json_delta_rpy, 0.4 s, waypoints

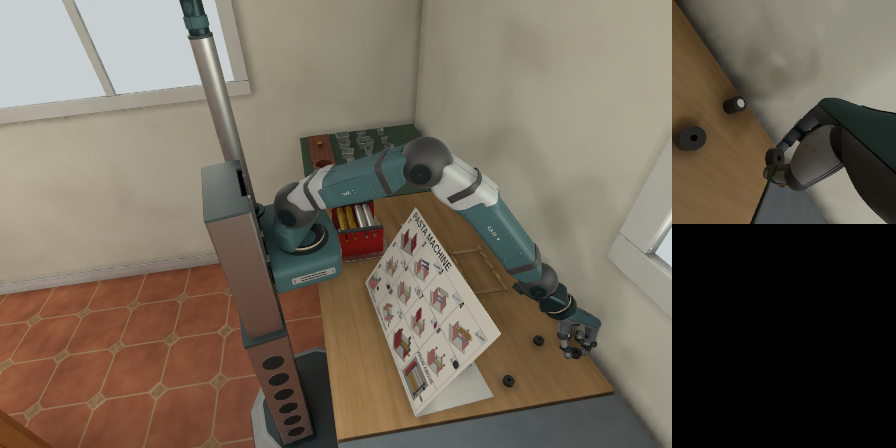R 591 -439 66, -8 -37 -92, 98 -21 0, 11, tips 15 27 125, 16 61 125, 6 44 63. Base. Camera -35 -738 865, 20 76 -62, 95 -31 -8

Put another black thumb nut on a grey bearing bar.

{"arm": {"position": {"x": 3.7, "y": 12.6, "z": 1.5}, "grip": 0.00, "thumb": {"thumb_x": 0.5, "thumb_y": 8.3, "thumb_z": -1.6}, "index": {"index_x": 1.0, "index_y": -6.0, "index_z": -2.0}, "middle": {"middle_x": 0.0, "middle_y": 1.0, "middle_z": -0.6}}, "base": {"forward": 0.8, "left": 0.0, "turn_left": 0.0}}
